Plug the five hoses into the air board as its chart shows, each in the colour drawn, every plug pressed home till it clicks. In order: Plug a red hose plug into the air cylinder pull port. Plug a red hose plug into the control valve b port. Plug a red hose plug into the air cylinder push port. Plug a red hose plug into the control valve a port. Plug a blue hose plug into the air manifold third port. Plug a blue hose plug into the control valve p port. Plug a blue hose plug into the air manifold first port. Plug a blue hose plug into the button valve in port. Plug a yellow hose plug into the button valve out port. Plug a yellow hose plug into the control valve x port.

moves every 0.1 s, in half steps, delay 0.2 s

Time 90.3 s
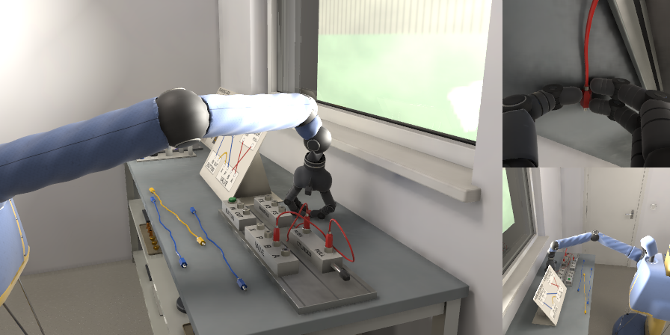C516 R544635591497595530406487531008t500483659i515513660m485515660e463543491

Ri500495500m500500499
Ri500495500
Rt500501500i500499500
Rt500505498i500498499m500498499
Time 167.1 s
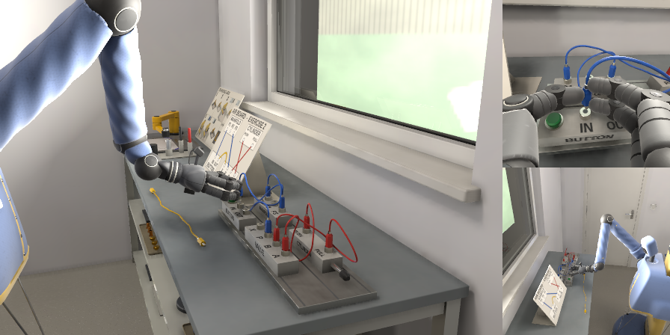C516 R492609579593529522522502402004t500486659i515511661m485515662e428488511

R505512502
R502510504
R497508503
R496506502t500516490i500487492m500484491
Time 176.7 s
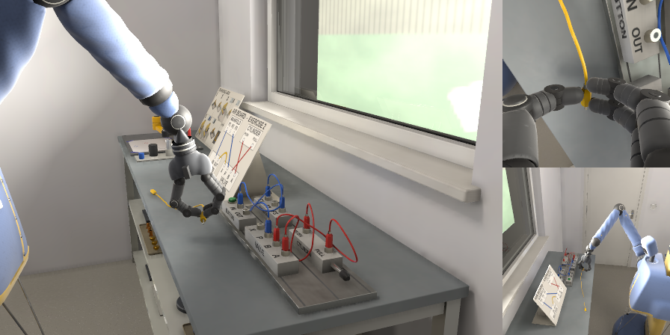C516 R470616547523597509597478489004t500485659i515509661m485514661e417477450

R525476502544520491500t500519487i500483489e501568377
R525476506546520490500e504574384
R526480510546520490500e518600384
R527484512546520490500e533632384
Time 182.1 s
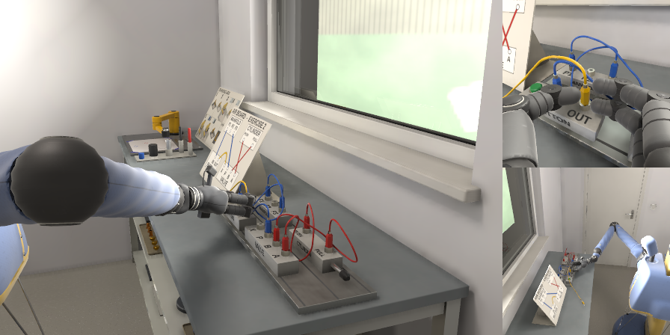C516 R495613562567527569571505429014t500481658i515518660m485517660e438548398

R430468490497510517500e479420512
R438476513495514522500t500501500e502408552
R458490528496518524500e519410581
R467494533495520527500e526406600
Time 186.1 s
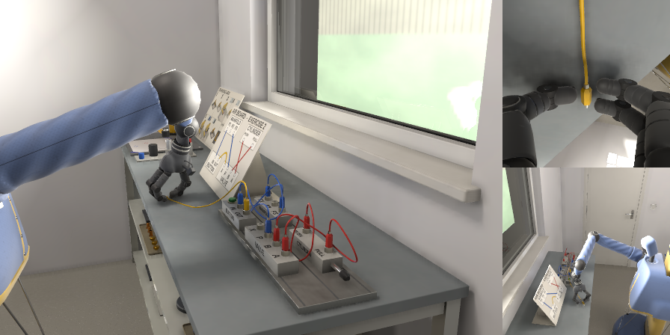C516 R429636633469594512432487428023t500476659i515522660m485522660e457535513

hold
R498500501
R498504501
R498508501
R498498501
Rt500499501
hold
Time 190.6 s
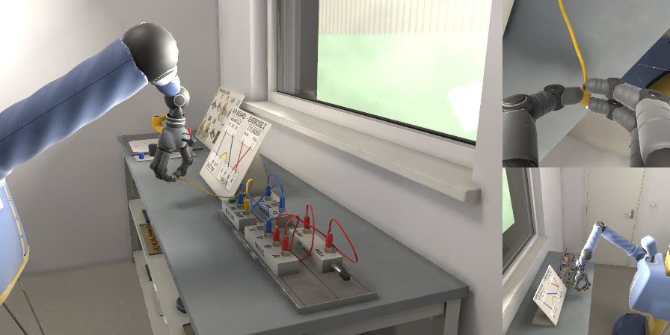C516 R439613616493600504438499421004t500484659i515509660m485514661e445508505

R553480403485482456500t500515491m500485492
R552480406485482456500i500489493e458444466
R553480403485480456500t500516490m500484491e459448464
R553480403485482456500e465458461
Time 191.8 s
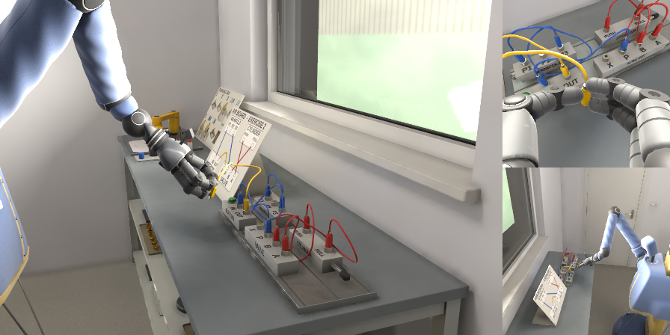C516 R477600553578562494485509402004t500485659i515509660m485514662e419475480

R587528449488484464500t500520486i500485490m500480488e560552517
R578534478492488473500e561556523
R565532497494494483500
R549526502
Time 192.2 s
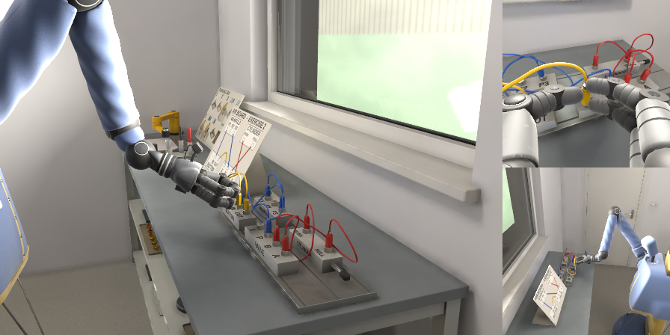C516 R495601538593538500499503400004t500485659i515509660m485513662e423478480

R536520501
R518510501
Rt500519487i500486491m500481489
Rt500516490i500489493m500484491
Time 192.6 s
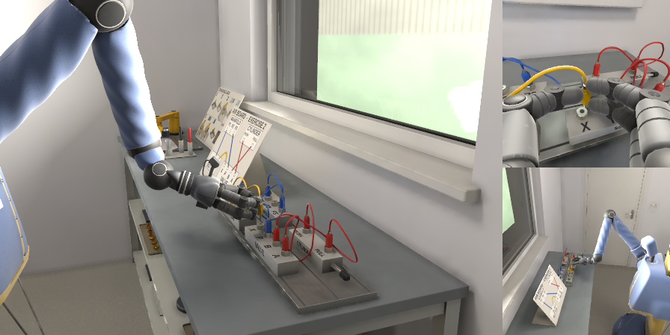C516 R506607538595531502502500400004t500485659i515509660m485513662e431486482

hold
hold
hold
R492504506504500498500
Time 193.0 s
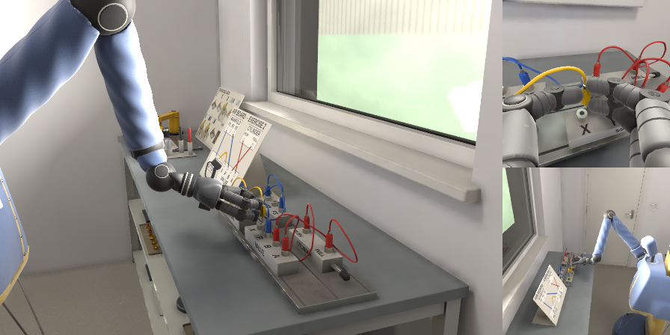C516 R507608538595531502502500400004t500485660i515509660m485513662e432487481

R487508510508500499500
R491508509
R497506503
R501508502
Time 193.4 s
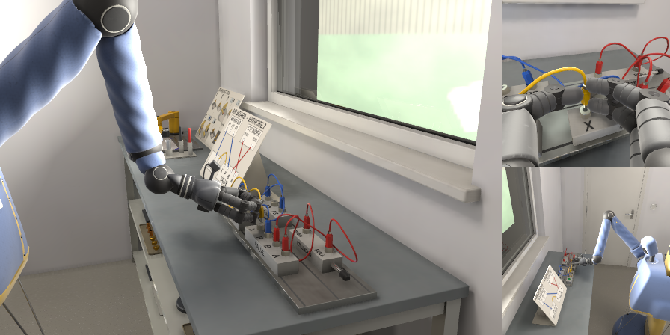C516 R506609539595530503502504400004t500485660i515509660m485513662e433488483

R503510501
R501510502
R501514502t500517489i500487492m500483491
R500516500t500519487i500486491m500482489
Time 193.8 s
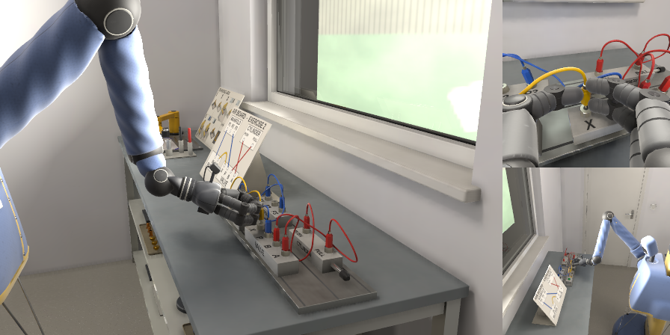C516 R506610539595530503502504400004t500485659i515508660m485513662e434489484

Rt500521486i500485490m500480489
hold
hold
R503504501
R503496501
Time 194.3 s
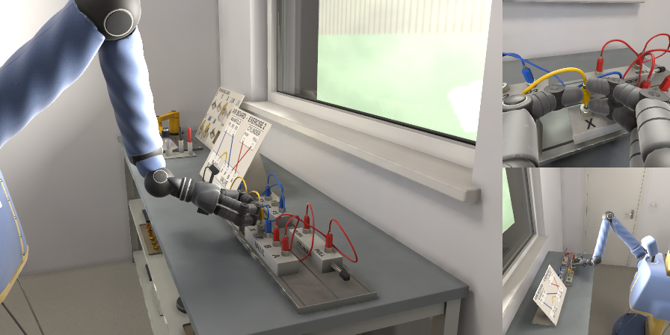C516 R506611539595529503502504400004t500485659i515509660m485513662e434490485

hold
R498496501
R496496502t500519488i500486491m500481490
hold
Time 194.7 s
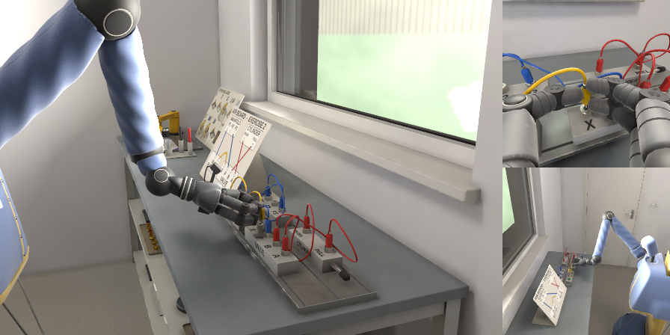C516 R507611539595530503502504400004t500485660i515509661m485514662e434489483

Rt500516490i500488493m500484491
hold
R496496502
hold
R496496502
hold
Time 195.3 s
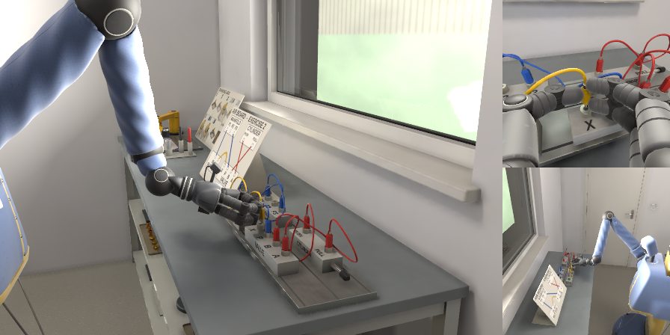C516 R506610539595530503502504400004t500485660i515509661m485513662e434489484

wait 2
R498498501
R498500501
R498502501
R498502501
R496504502t500517489i500487492m500483491
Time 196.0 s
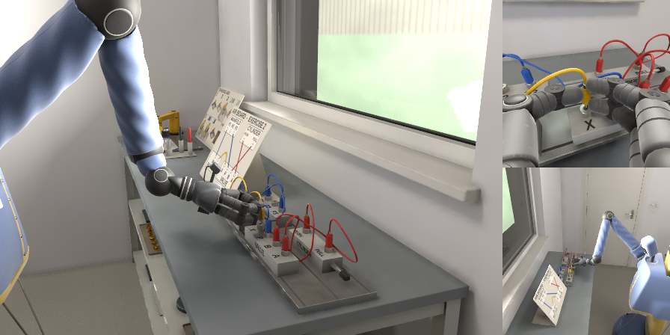C516 R506611539595530503502504400004t500485660i515509661m485513662e434489484

Rt500519488i500486491m500482490
R498502501t500520486i500485490m500480488
Rt500521485i500484489
R498498501
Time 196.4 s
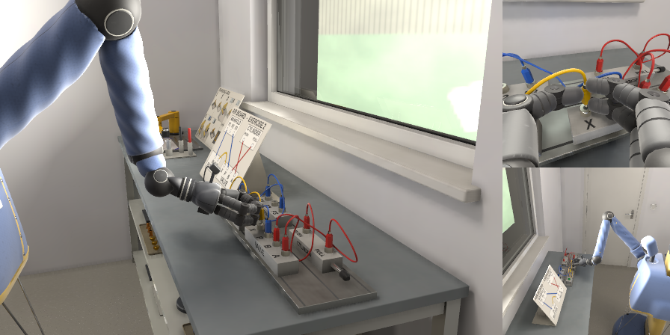C516 R506611539595530503502504400004t500485660i515509661m485513662e434489484

hold
hold
R495496502t500520487i500485491m500481489
R495496504t500521485i500484489m500479487
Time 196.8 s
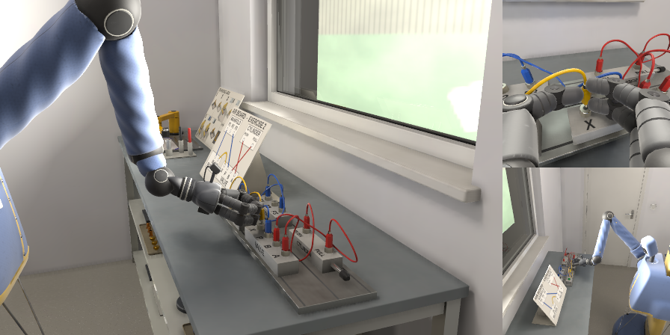C516 R506611539595530503502504400004t500485660i515509661m485513662e434489484

R497498503t500520486i500485490m500480488
R498500501t500517489i500487492m500483491
R498502501t500516490i500488493m500484491
Rt500518488i500486491m500482490
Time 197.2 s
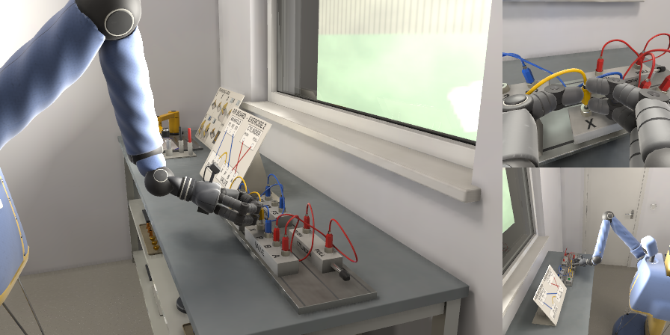C516 R506611539595530503502504400004t500485660i515509661m485513662e434489484

Rt500520487i500485491m500481489
R500502500t500521485i500484489m500479487
R503500501
hold
R502498499m500479488
R501496497
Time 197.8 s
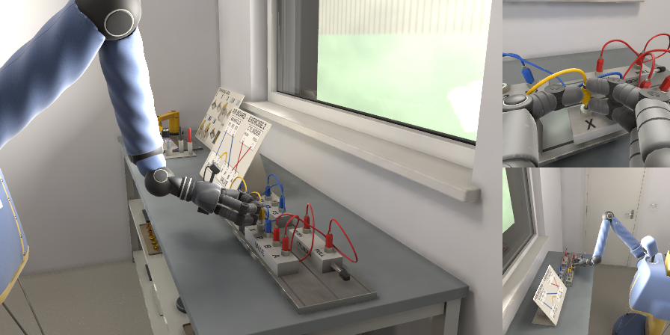C516 R506611539595530503502504400004t500485660i515509661m485513662e434489484

hold
R496494500t500519487i500486491m500482489
R493494499t500516490i500488493m500484491
R494496501
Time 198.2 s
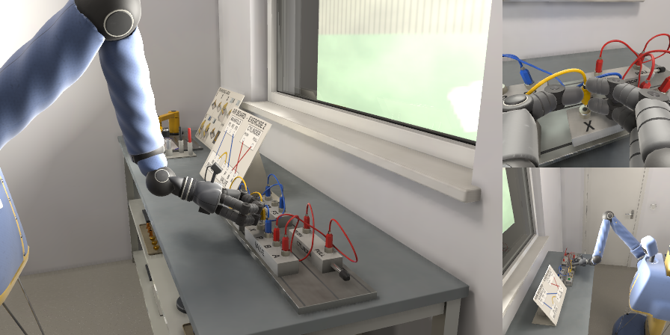C516 R507611538595530503502504400004t500485660i515509661m485513662e434489483

R496500502
R498502501
R498502501
R498502501t500517489i500487492m500483491
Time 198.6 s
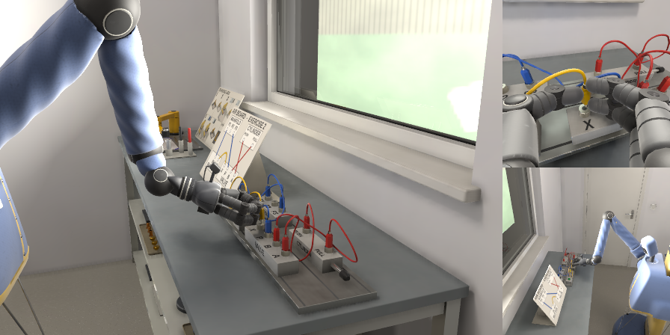C516 R506610538595530503502504400004t500485660i515508661m485513662e434489483

Rt500519487i500486491m500482489
R499502503t500521486i500484490m500480488
R497500503t500522485i500484489
R495498502m500479488
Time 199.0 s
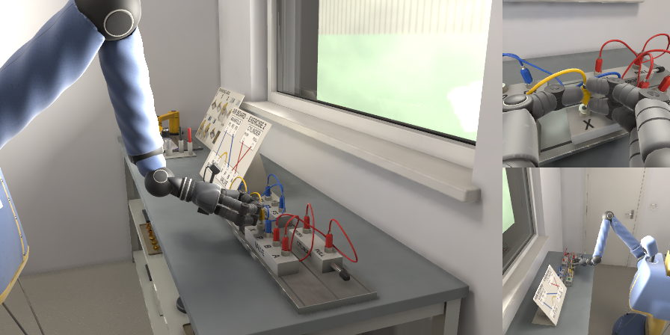C516 R506611538595530503502504400004t500485660i515508661m485513662e434489483

hold
R497496503
R495496504
R494498505t500521486i500484490m500480488
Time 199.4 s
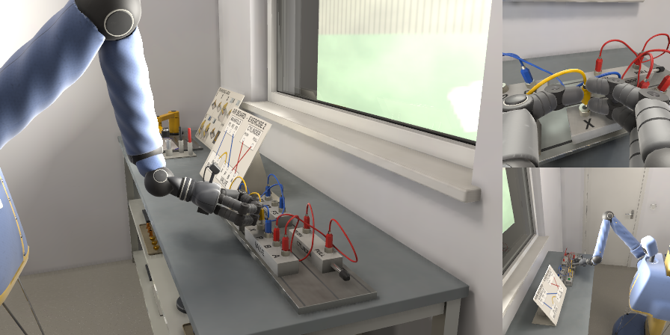C516 R506611538595530503502504400003t500485660i515508661m485513663e434489483

R495500504t500517489i500487492m500483490
Ri500488492
R498502501m500483491
hold
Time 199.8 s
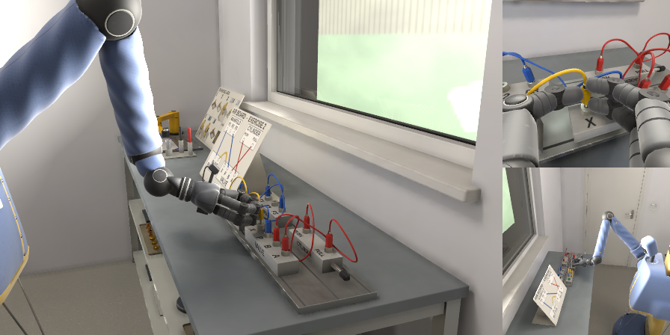C516 R506611539595530503502504400003t500485660i515508661m485513662e434489484

R498502501i500487491m500483490
Rt500519487i500485490m500481489
R498502501t500521485i500484489m500480488
R498502501500500500500t500522485i500483489m500479488
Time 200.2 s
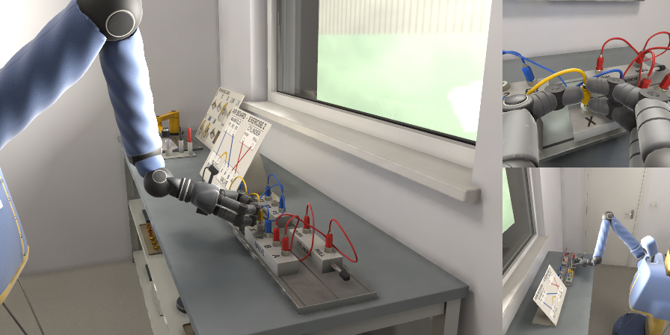C516 R505611539595530503502504400003t500485660i515508661m485513662e434490485

R498504501501500502500
hold
R498504501
R498504501
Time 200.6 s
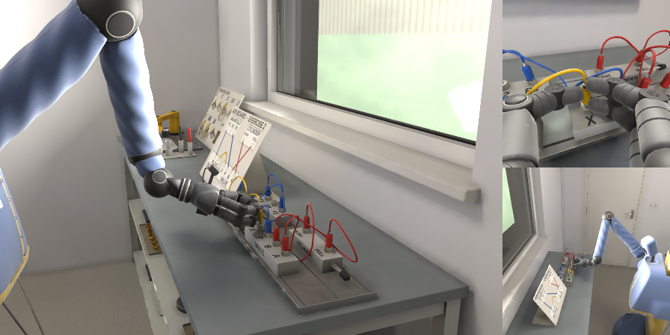C516 R505612539595531503502505400003t500485660i515508661m485513663e435490484

R498506501
R498508501
R498508501
R498510501
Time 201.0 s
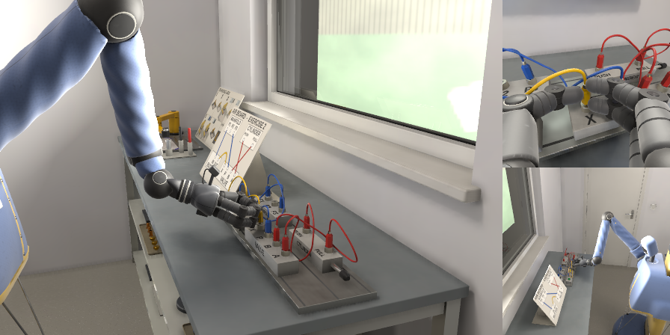C516 R505613539595531504502505400003t500485660i515508661m485513663e435490484

R498512501
R498512501
R498514501
hold
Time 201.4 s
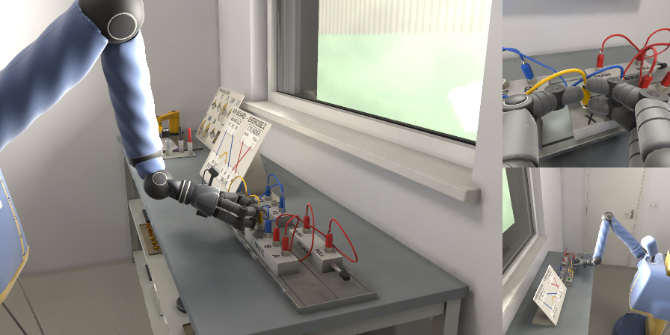C516 R505613539595530504502504400003t500485660i515508661m485513663e436491485

R498514501
hold
R498498501500500500500
hold
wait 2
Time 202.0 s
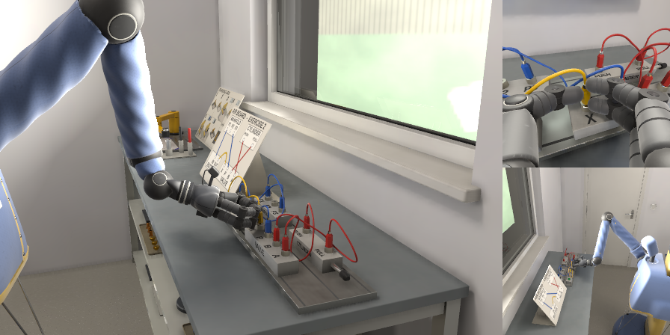C516 R505613539595530504502504400003t500485661i515508661m485513663e435491485

hold
R499506503
R499512503
R498518501
R498524501
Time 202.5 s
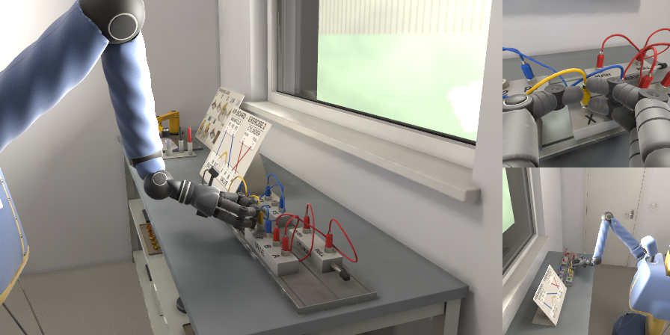C516 R505613539595530504503504400003t500485660i515508661m485513663e436491485

hold
R501522502
hold
R498516501
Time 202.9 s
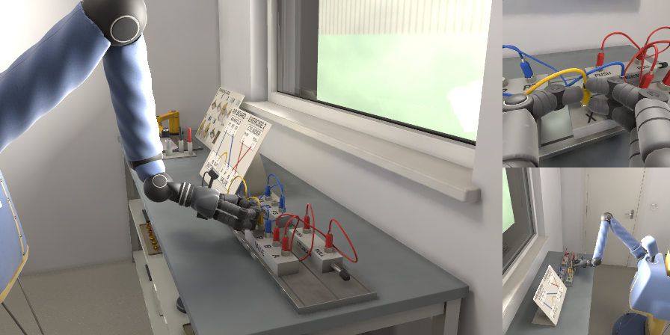C516 R505614539595530504503504400003t500485660i515508661m485513663e437492487

hold
R498514501t500516489i500490492m500485491
R498512501t500503496i500502496m500498495
R499508503t500494499i500511498m500506497
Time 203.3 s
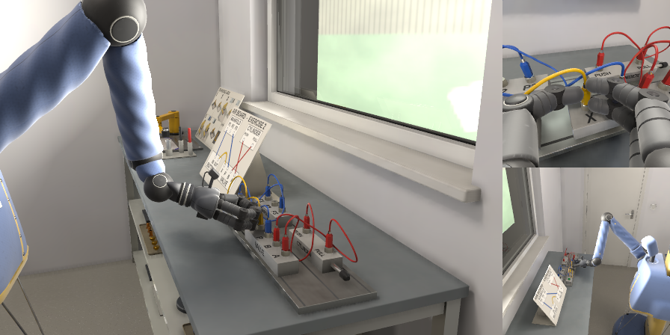C516 R505614539595530504503504400003t500485660i515508661m485513663e437492486

R495502502t500492500i500512499m500507498
R482494499t500491501i500513501m500507500
R469486499t500496499i500511502e484482523
R456474500t500499499i500503501m500501500e465462544
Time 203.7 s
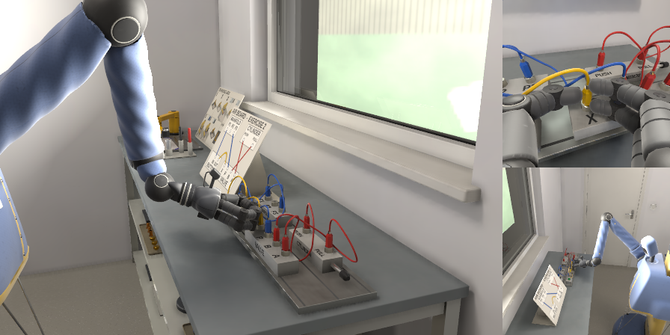C516 R506614539595530504503504400012t500481659i515514658m485517660e436492486

R445468499498500501500i500499500e460458533
R441466496497494508500t500501500i500497500e466460454
R443466491496486515500e471466373
R450468486496484520500e473478330
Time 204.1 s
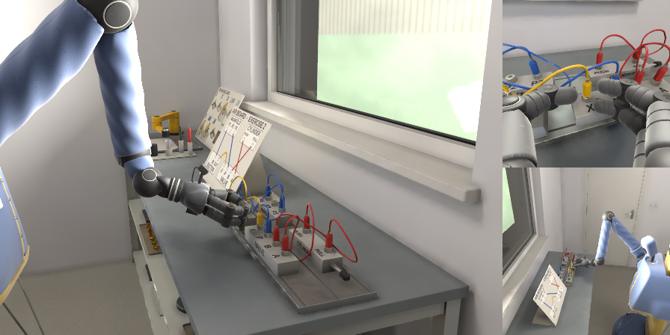C516 R497610539595531504503504400022t500477658i515523660m485521660e429485493

R461472487496482520500e476498322
R468476488497482517500
R471478489497482517500
R471478485498482519500
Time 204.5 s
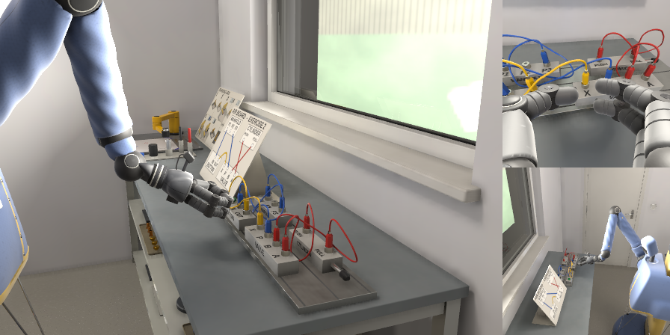C516 R487605536590542512513502401020t500478658i515521660m485521660e423479464

R474472481498482519500
R476470480496482520500e447528350
R476468480496480520500e430516371
R481460487496480520500e442530377
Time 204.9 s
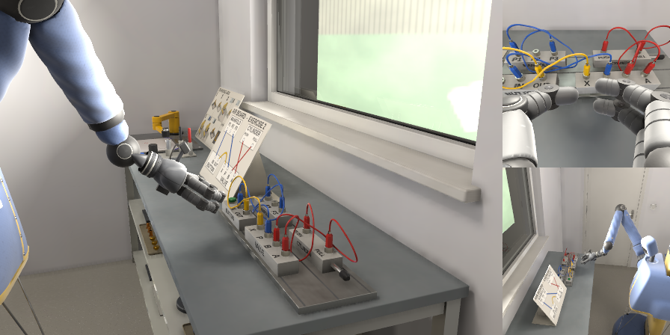C516 R481600532582553521524501403020t500478658i515521660m485521660e416483432

R490450493498482519500e467554383
R498460496499486516500e485552414
R500480500e494530457
Re499514483
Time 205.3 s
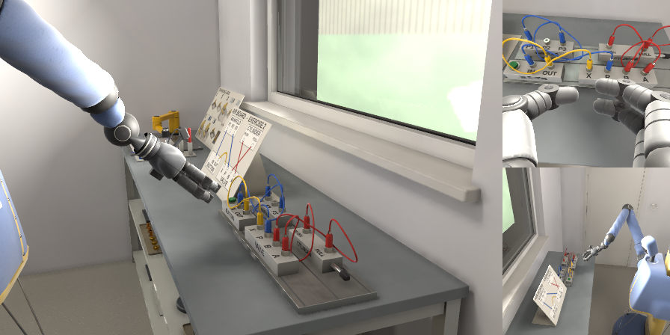C516 R477593529571564529536502407020t500478658i515521660m485521660e405488409

R497496503
hold
hold
hold
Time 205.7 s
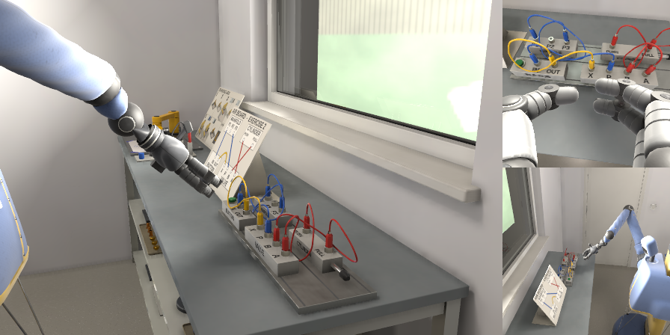C516 R477591529567567531539503408020t500478658i515521660m485521660e404490404

hold
R498498501
hold
hold
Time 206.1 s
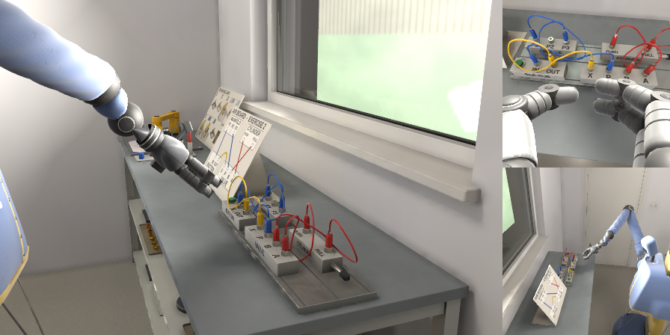C516 R477591528567567531539503408020t500478658i515521660m485521660e404490404

hold
hold
hold
hold
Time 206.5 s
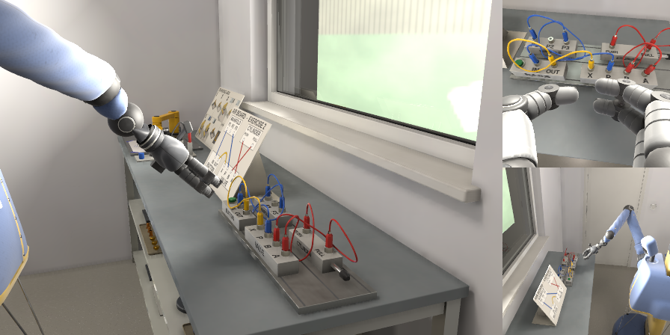C516 R477591528567567531539503408020t500478658i515521660m485521660e404491404

hold
hold
hold
hold
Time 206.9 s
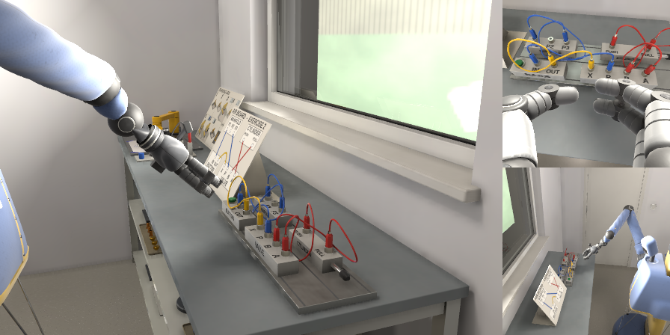C516 R477591528567567531539503408020t500478658i515521660m485521660e404491404

done
